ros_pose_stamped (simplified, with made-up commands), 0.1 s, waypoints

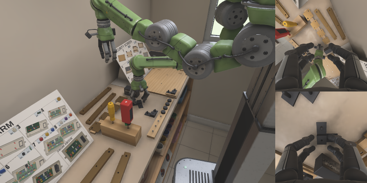R 504 -111 23, -1 0 -100, 89 46 0, 35, tips 18 -26 146, 18 25 147, -18 26 147, -18 -25 147. L 634 -19 337, 0 0 -100, 66 -75 0, 39, tips 18 27 147, 18 -27 147, -18 -27 147, -18 27 147. Base. Camera 289 730 676, 21 -80 -56, -97 -24 -3
right_pose: {position: {x: 0.5039, y: -0.1107, z: 0.0232}, orientation: {x: -0.519, y: -0.855, z: 0.000, w: 0.004}}
right_gripper: {position: 0.0347}
right_thumb: {thumb_x: 0.0183, thumb_y: -0.0256, thumb_z: 0.1464}
right_index: {index_x: 0.0184, index_y: 0.0252, index_z: 0.1466}
right_middle: {middle_x: -0.0184, middle_y: 0.0257, middle_z: 0.1468}
right_ring: {ring_x: -0.0184, ring_y: -0.0254, ring_z: 0.1465}
left_pose: {position: {x: 0.6337, y: -0.0190, z: 0.3366}, orientation: {x: 0.935, y: 0.354, z: -0.001, w: 0.001}}
left_gripper: {position: 0.0387}
left_thumb: {thumb_x: 0.0184, thumb_y: 0.0272, thumb_z: 0.1469}
left_index: {index_x: 0.0184, index_y: -0.0275, index_z: 0.1466}
left_middle: {middle_x: -0.0184, middle_y: -0.0275, middle_z: 0.1466}
left_ring: {ring_x: -0.0184, ring_y: 0.0275, ring_z: 0.1466}
base: {forward: 0.0000, left: 0.0000, turn_left: 0.000}

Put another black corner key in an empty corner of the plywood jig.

right_pose: {position: {x: 0.5041, y: -0.1108, z: 0.0228}, orientation: {x: -0.524, y: -0.852, z: -0.004, w: 0.000}}
right_gripper: {position: 0.0348}
right_thumb: {thumb_x: 0.0183, thumb_y: -0.0248, thumb_z: 0.1464}
right_index: {index_x: 0.0184, index_y: 0.0243, index_z: 0.1467}
right_middle: {middle_x: -0.0184, middle_y: 0.0255, middle_z: 0.1468}
right_ring: {ring_x: -0.0184, ring_y: -0.0255, ring_z: 0.1465}
left_pose: {position: {x: 0.6336, y: -0.0192, z: 0.3368}, orientation: {x: 0.935, y: 0.354, z: 0.001, w: 0.004}}
left_gripper: {position: 0.0390}
left_index: {index_x: 0.0184, index_y: -0.0279, index_z: 0.1470}
left_middle: {middle_x: -0.0184, middle_y: -0.0279, middle_z: 0.1470}
left_ring: {ring_x: -0.0184, ring_y: 0.0279, ring_z: 0.1470}
base: {forward: 0.0002, left: -0.0006, turn_left: 0.000}
